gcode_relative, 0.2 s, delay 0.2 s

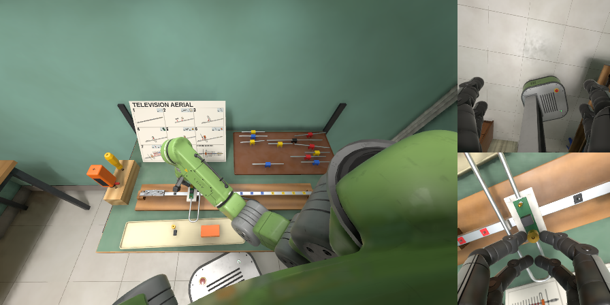R 461 -33 80, 5 -5 -100, 69 73 0, 15, tips 18 -16 147, 18 15 147, -18 8 144, -18 -8 145. L 20 541 134, 0 0 -100, 96 -28 0, 126, tips 18 74 147, 18 -74 147, -18 -74 147, -18 74 147. Base. Head -25 55. Camera 97 -29 774, 52 -24 -82, -42 -91 0

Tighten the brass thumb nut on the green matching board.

T1 G91 G1 X-0.2 Y7.4 Z0.0 A-0.1 B0.1 C23.2 S20.6
T1 M100 (thumb) 0.0 1.2 0.0
T1 M100 (index) 0.0 -1.3 0.0
T1 M100 (middle) 0.0 2.3 0.5
T1 M100 (ring) 0.0 -3.0 1.0
